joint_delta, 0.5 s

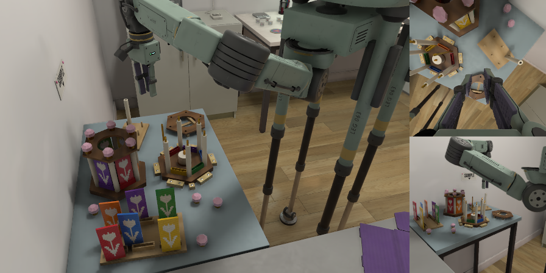R joints -14 114 77 104 62 96 -98, 546 -314 198, -2 0 -100, 6 -100 -1, 24. Torso joints 618. Base. Camera 958 420 617, -53 -61 -59, -76 66 -1

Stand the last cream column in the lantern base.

R680478590319555493526500 B500500500
